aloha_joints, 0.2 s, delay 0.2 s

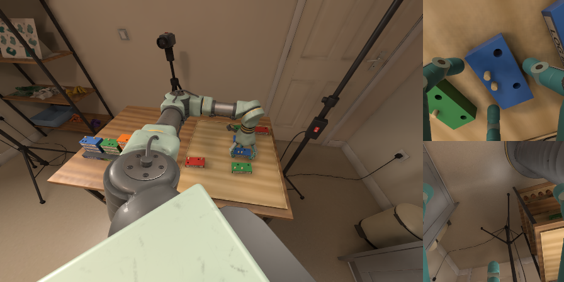R joints 106 56 -69 133 -111 137 122, 313 -248 295, 0 0 -100, 0 100 0, 142, tips 0 -82 147, 71 41 147, -71 41 147. L joints 69 61 -77 105 -135 105 57, 456 354 34, -1 0 -100, 69 73 0, 77, tips 0 47 147, 40 -23 146, -40 -23 146. Torso joints 337. Base. Head 55 45. Camera 72 67 574, 40 58 -71, 82 -57 0
[1.201, 1.064, -1.351, 1.835, -2.351, 1.839, 0.992, 0.54, 0.000, 0.047, 0.147, 0.040, -0.023, 0.146, -0.040, -0.023, 0.146, 1.854, 0.981, -1.207, 2.328, -1.929, 2.392, 2.129, 1.00, 0.000, -0.082, 0.147, 0.071, 0.041, 0.147, -0.071, 0.041, 0.147, 0.337, 0.000, 0.000, 0.000, 0.960, 0.785]

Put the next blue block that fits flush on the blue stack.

[1.186, 1.063, -1.350, 1.831, -2.354, 1.823, 0.997, 0.52, 0.000, 0.043, 0.147, 0.037, -0.022, 0.147, -0.037, -0.022, 0.146, 1.854, 0.981, -1.207, 2.328, -1.929, 2.392, 2.129, 1.00, 0.000, -0.082, 0.147, 0.071, 0.041, 0.147, -0.071, 0.041, 0.147, 0.337, 0.000, 0.000, 0.000, 0.959, 0.785]
